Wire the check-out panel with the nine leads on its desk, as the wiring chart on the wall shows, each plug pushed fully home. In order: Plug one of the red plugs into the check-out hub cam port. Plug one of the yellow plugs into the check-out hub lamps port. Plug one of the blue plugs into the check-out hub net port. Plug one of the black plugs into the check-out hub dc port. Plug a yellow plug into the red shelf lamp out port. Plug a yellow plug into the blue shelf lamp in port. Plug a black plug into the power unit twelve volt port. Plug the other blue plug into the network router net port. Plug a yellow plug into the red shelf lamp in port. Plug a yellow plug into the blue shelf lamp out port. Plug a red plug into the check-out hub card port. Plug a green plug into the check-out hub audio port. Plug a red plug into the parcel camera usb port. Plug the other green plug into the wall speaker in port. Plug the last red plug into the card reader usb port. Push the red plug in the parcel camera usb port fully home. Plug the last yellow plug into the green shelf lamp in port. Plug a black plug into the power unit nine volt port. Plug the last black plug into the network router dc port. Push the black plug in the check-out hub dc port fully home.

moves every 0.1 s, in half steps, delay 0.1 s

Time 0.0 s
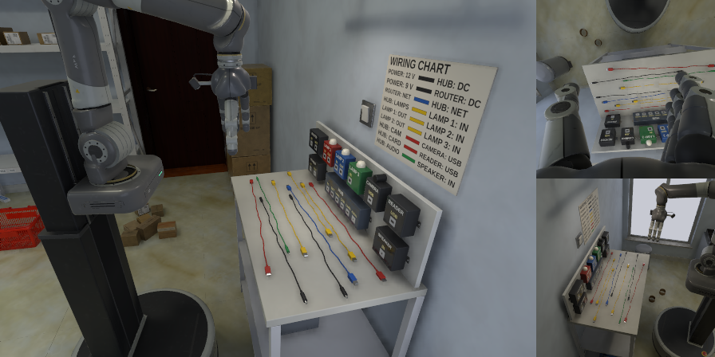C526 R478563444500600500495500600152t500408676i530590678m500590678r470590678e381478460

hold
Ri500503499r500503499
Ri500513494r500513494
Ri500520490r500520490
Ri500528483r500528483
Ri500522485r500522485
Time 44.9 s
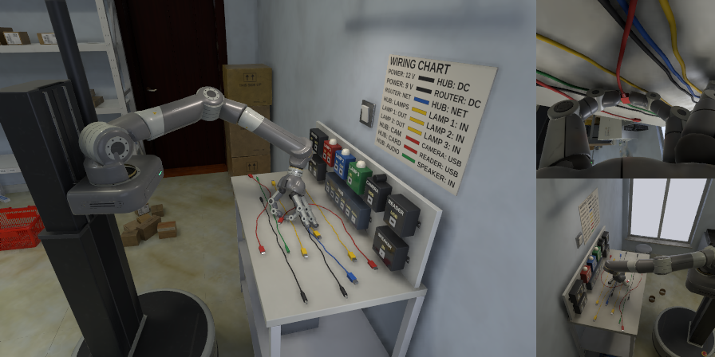C526 R515665494474587458580495440011t500480657i530627655m500515660r470624657e445561532

Rt500501499i500497503m500495497r500499501
Rt500507496i500494505m500487491r500494505
Rt500512493i500490508m500479485r500493506
Rt500514493i500492507m500477485r500492506
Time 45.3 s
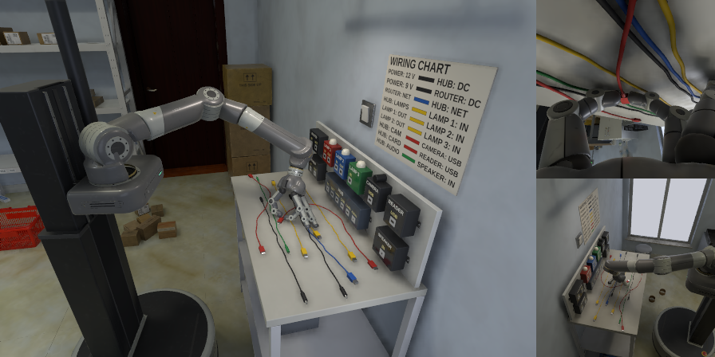C526 R515665494474587458580495440010t500480657i530626655m500513660r470621660e445561532

R498500500t500515492r500492506
R498490500i500493506m500476484r500492506
R498478498i500493506r500492505
R498466498i500492506m500476484r500492505
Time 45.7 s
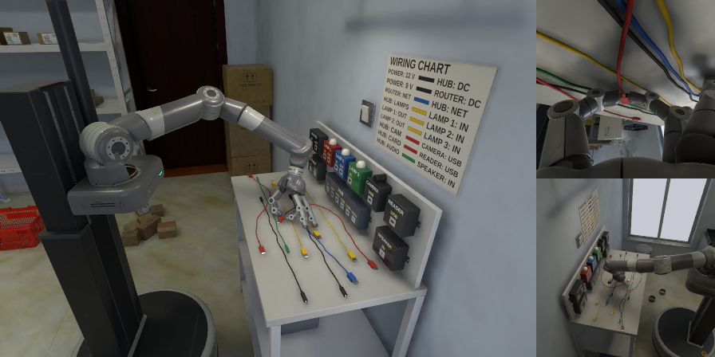C526 R515664494474587458580495440010t500480658i530621660m500513660r470612667e444561532

R500456500t500514492i500492506m500478486r500492505
R500452500t500511494i500492506m500483490r500492505
R500458500t500507496i500492505m500488494r500492505
R500470500i500492505r500492504e494490503
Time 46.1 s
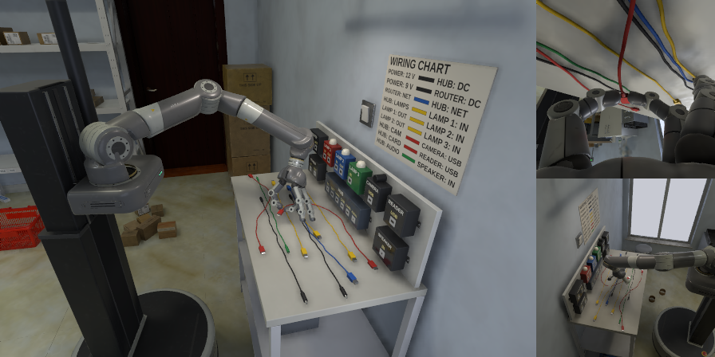C526 R515654494474587458580495440010t500480658i530612667m500513660r470602673e443555532

R500486500i500492505r500495502
Ri500492505
R500500498i500492505r500498501
hold
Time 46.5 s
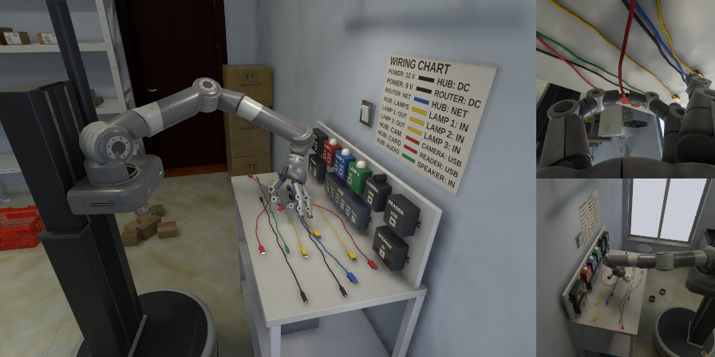C526 R515651494473587458580496440010t500480658i530602673m500513661r470596676e442553532

R500500498
R505500491500496500500
R512500480500490500500
R520498465500482500500
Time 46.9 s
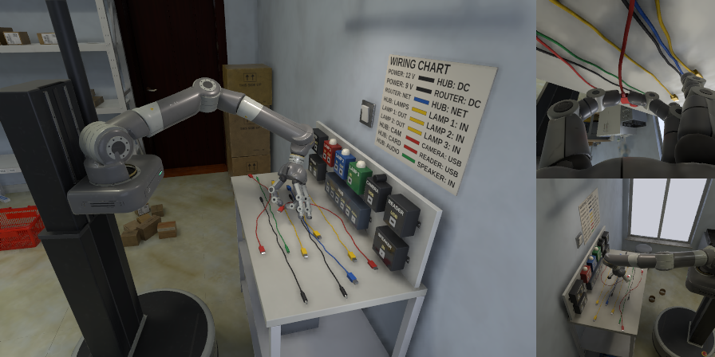C526 R515651492474587457581496442010t500480658i530598675m500513661r470594677e443553532

R527498454500476500500t500508496m500487492
R534498446500470500500t500510495i500500499m500485491
R537500437500466500500t500511494m500482489
R538500433500464498500t500512493i500499500m500480487
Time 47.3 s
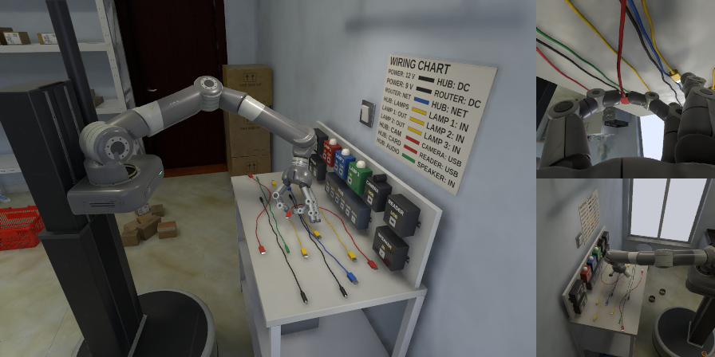C526 R522651482483587453591496459010t500480658i530597675m500513661r470594677e445551529

R538500435500464498500t500514492i500497501m500478485
R538502435500464498500t500515491m500476484
R538510435500464498500e514492482
R536526435500464498500
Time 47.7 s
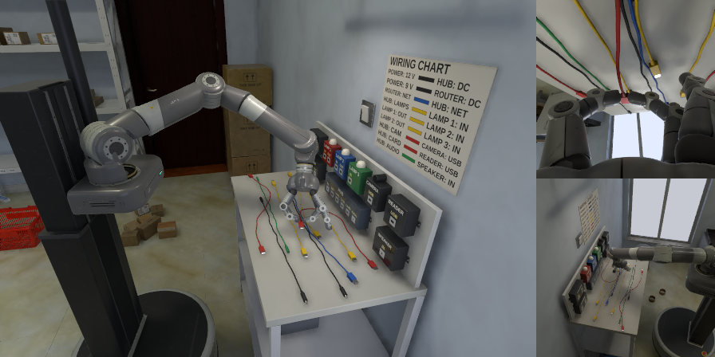C526 R531652467496587450599496485009t500481658i530595676m500513661r470594677e448548525

R535540441500468498500
R523548461500480498500
R510550483500490498500
R502540498t500516491m500475483
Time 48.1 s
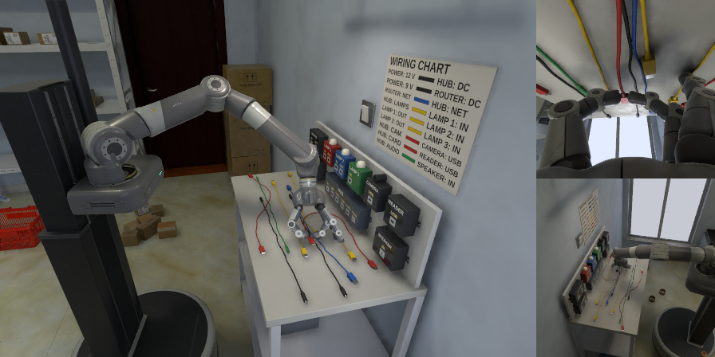C526 R538660456507587451600495505009t500481658i530595676m500513661r470594677e453550520

R500542502498498504500
R502538502
hold
hold
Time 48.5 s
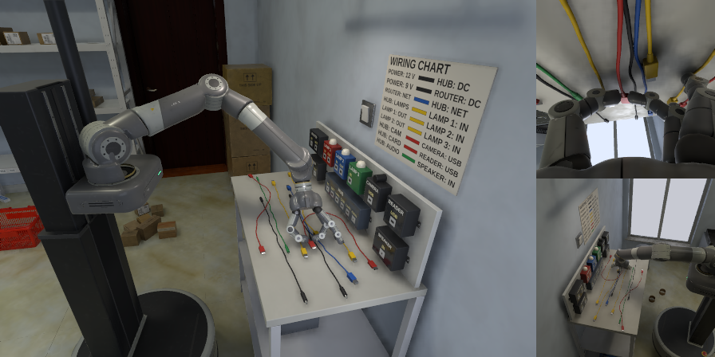C526 R537662455514587452599488506009t500481658i530598674m500513661r470594677e452549521

hold
hold
Rt500517490i500497502m500475483r500500499
Rt500513493i500501500m500481488r500507496
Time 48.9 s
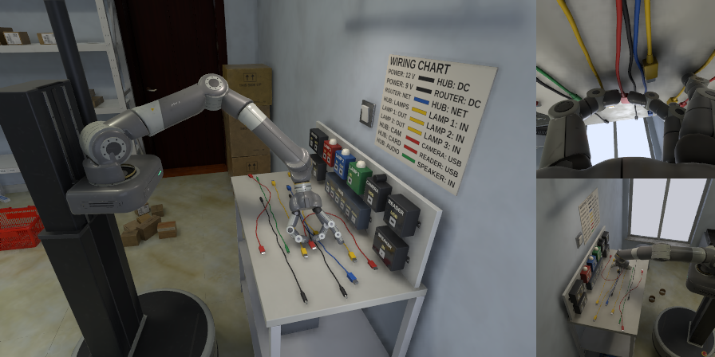C526 R537663455514586452599487506009t500480659i530598674m500513661r470594677e452549521

Rt500504497i500511494m500495495r500517491
Rt500497500i500521486m500507499r500522487
Rt500495500i500518488m500509499
Rt500494500i500512491m500510501r500515488
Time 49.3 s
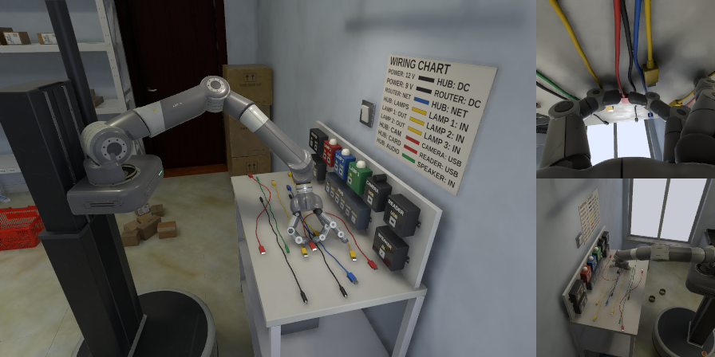C526 R538665456512587451599490506012t500480658i530617663m500515659r470612667e453550520

R498508502i500508493m500505501r500511492
Rt500495501i500506494
Rt500496501i500505495
Ri500505495
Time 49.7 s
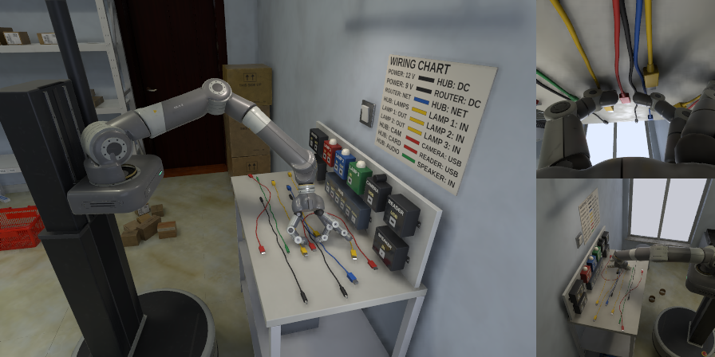C526 R538665456508587450600494507022t500476657i530628654m500521659r470624657e454552520

R498508498i500499501
Ri500496504
R498510498i500495505m500501502
Ri500499501
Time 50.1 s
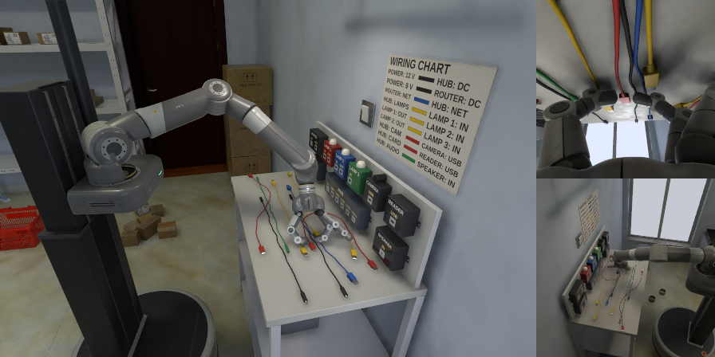C526 R538665456508586450600495507023t500475657i530628654m500521659r470624657e454553519

Ri500499501
Rt500500502
Rm500502503
Ri500498501
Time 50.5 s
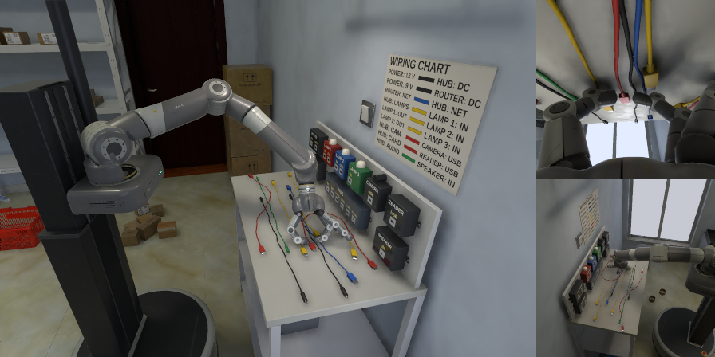C526 R538665456508587450600495507023t500475657i530628654m500521659r470624657e454553519

R500508496t500500502
R499504494
R499508492i500497502m500503502
R497512494t500500501i500499501
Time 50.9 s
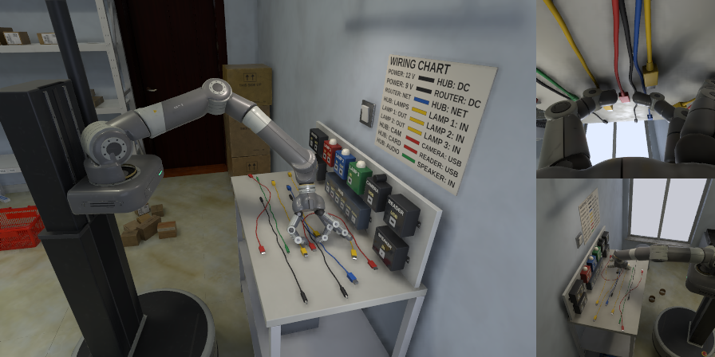C526 R538665455508587451600495507022t500475659i530625657m500521661r470624657e454552519

Rt500501500
hold
Ri500500499
Ri500500499
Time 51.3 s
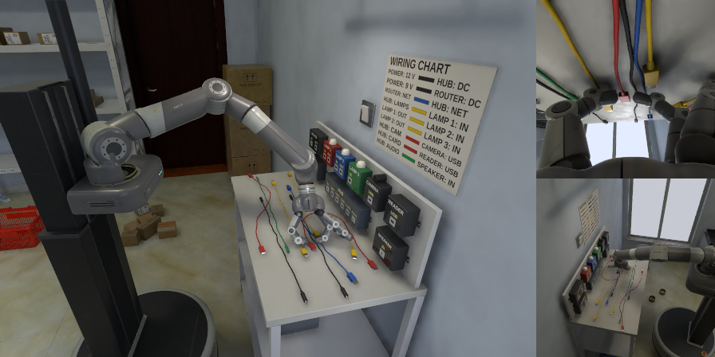C526 R538665455509587451600494507022t500476658i530624657m500522660r470624657e454552519

Rt500503500i500499500m500497501
Rt500505500m500495500
Ri500501499m500495500
R496512497t500504500m500494500
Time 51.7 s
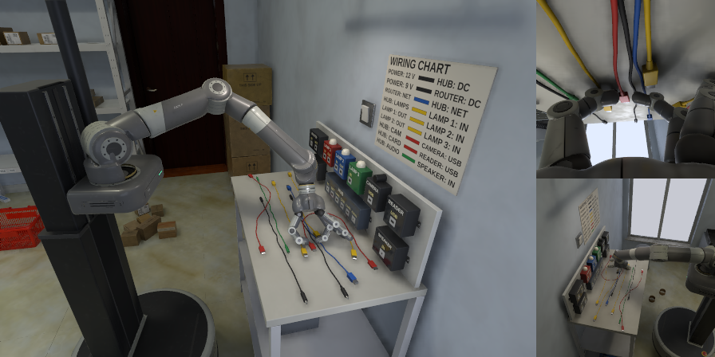C526 R538665455509587451600494507017t500479658i530623658m500519660r470624657e454552519

Rt500504500m500495500
Ri500501499m500500499
Rt500504500m500501500
hold
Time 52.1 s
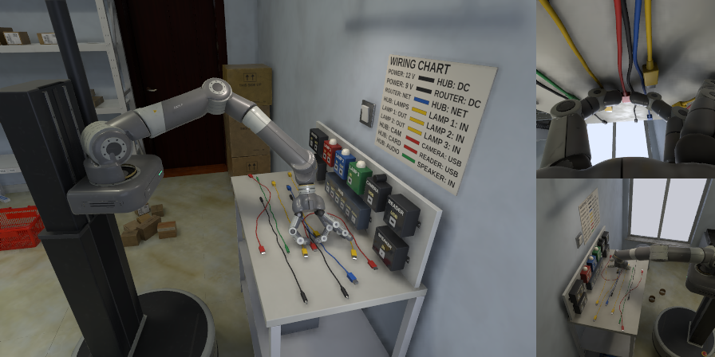C526 R538665455509587451600494507011t500483658i530624657m500517660r470624657e454552519

Rt500504500
Rt500503497i500499501m500492497r500498502
Rt500509494i500495504m500483492r500493506
Rt500514491i500491508m500476486
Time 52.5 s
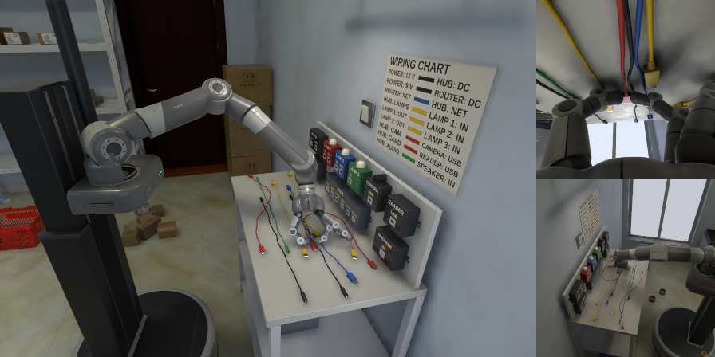C526 R538665455509587451600494507010t500484658i530625657m500517659r470624658e454552519

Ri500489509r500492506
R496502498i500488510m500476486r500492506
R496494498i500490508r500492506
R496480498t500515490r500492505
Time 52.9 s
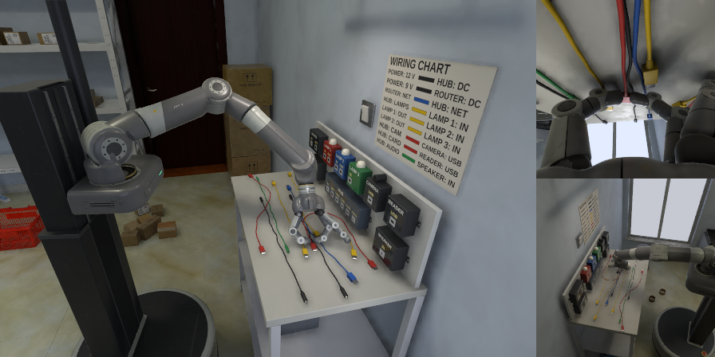C526 R538664455509587451600493507009t500484659i530621660m500516659r470614666e454552519

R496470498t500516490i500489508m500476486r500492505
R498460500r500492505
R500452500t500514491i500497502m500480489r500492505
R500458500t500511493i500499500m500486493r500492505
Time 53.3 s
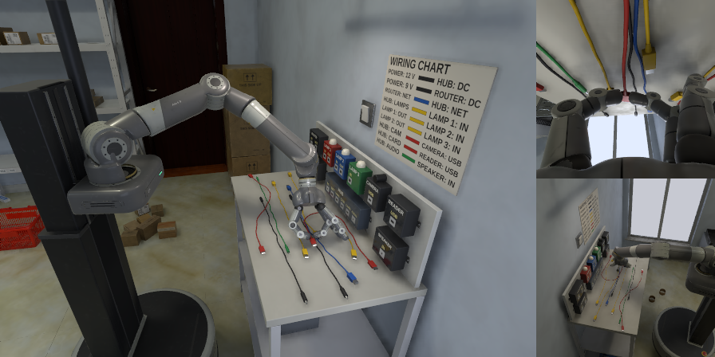C526 R538657455507587450600495507008t500483660i530605672m500515659r470604672e453548519

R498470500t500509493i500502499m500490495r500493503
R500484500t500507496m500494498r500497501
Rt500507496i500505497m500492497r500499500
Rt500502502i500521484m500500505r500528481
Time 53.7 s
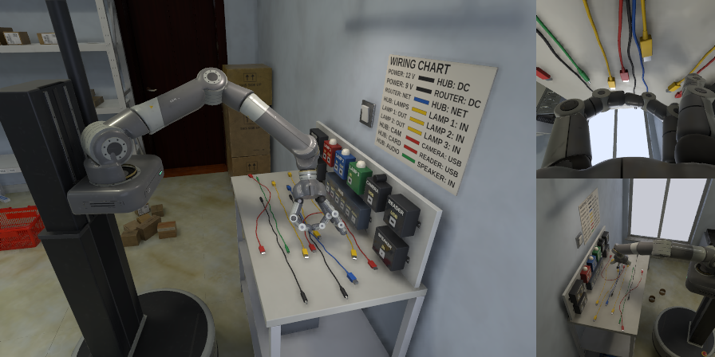C526 R537651455507587450600496506000t500489656i530604673m500507656r470597676e451543519

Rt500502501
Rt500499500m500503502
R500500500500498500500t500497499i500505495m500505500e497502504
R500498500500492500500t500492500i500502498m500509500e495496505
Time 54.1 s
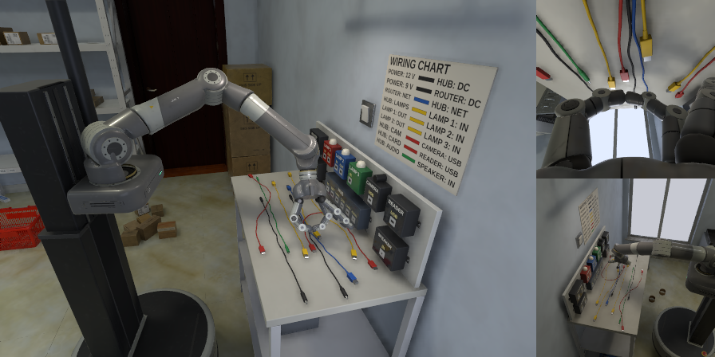C526 R538651455507586450600496507000t500488658i530623658m500509659r470623658e451543519

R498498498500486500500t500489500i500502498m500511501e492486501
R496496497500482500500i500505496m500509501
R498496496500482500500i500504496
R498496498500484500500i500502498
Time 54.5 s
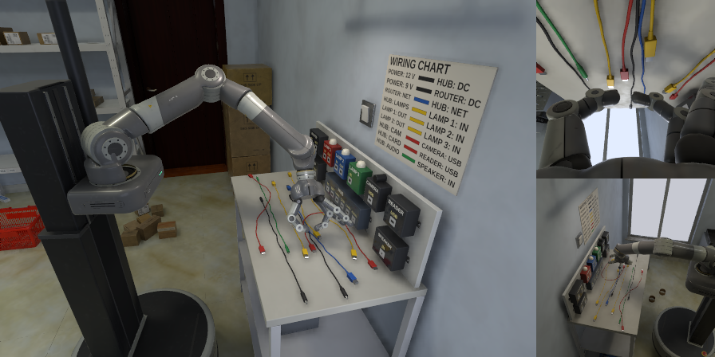C526 R537651454512586451598496517019t500478658i530624658m500520660r470624657e450541519

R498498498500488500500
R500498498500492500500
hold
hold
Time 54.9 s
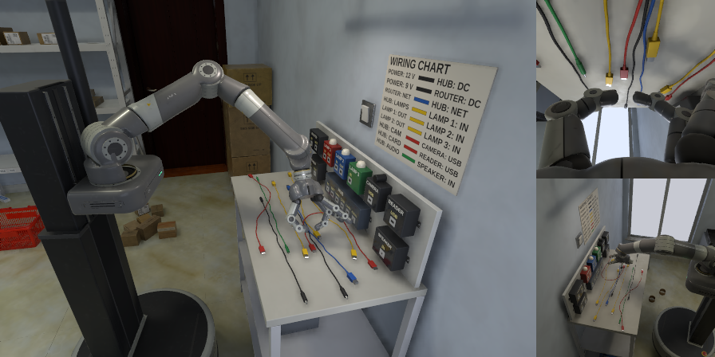C526 R537650454516586452597496526022t500477658i530625657m500521660r470624657e449537518

hold
R500512500
R500528500
R500544500500502500500
R500552500502504500500
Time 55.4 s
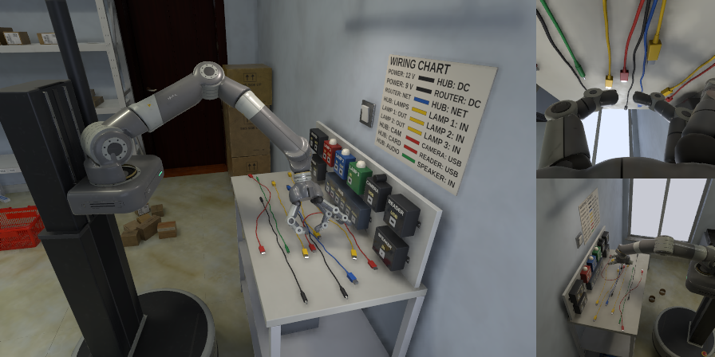C526 R537653454516586452597496525022t500477658i530625657m500522660r470624657e450539518

R500546500
R500534500
R500526500500500498500
R500520500
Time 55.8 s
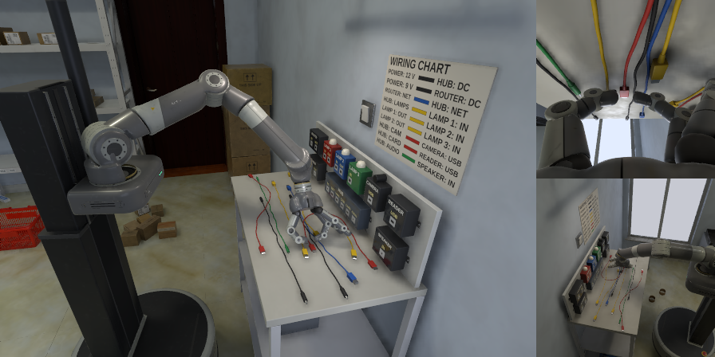C526 R537663454515587453597496523022t500477658i530625657m500522660r470624657e453545518

R500514500
R498512500i500499501
hold
Ri500498502
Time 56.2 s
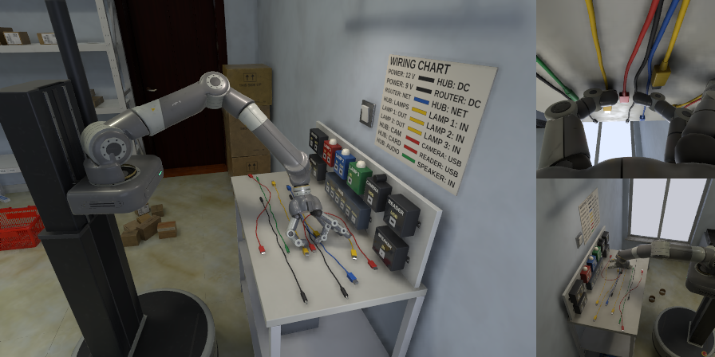C526 R537665454516587453597494523022t500477657i530626656m500522660r470624657e453547518

hold
hold
Rt500505501i500499501m500495501
Rm500495500
Rt500499500m500499500
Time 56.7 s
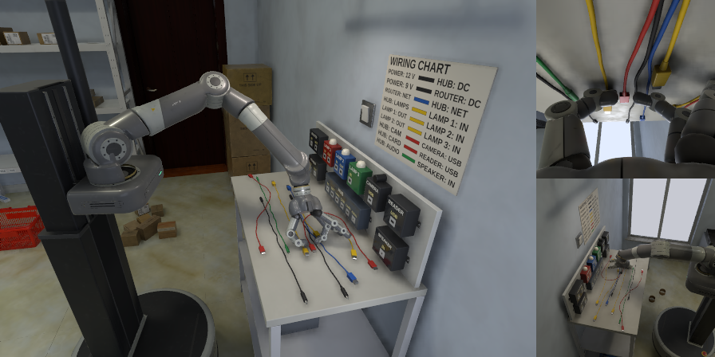C526 R537665454517587453597494523021t500477657i530626656m500522660r470624657e453546518

Rt500503498i500498502m500494497r500498502
Rt500508496i500494505m500486493r500495505
Rt500513494i500491508m500478489r500493506
Rt500513494i500491508m500481490r500492506
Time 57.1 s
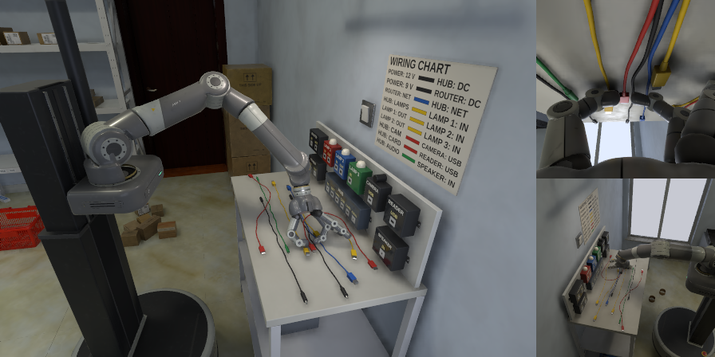C526 R537665454517587453597494523011t500480656i530626656m500515657r470623658e453546518

Rt500514493i500493507m500481489r500492506
R498504500t500515493i500490508m500480489r500492506
R498496500i500490509r500492505
R498486500t500516492i500489509m500479488r500492505
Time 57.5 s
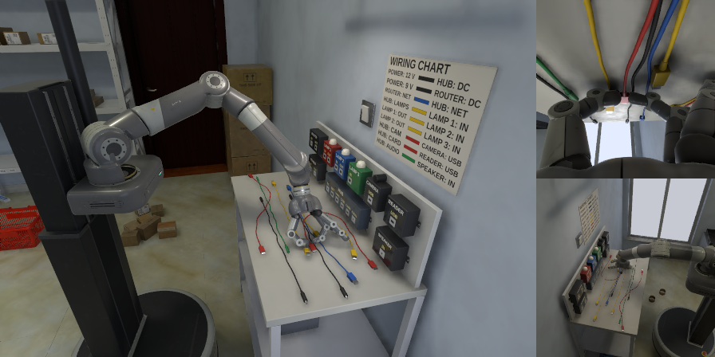C526 R537665454517587453597493523010t500481657i530623658m500514658r470613666e453546518

R498474498i500489509m500479488r500492505
R500462498t500517489m500479488r500492505e491486505
R500452500t500515491i500493505m500484492r500492505
R500454500t500512493i500495503m500490496r500493504
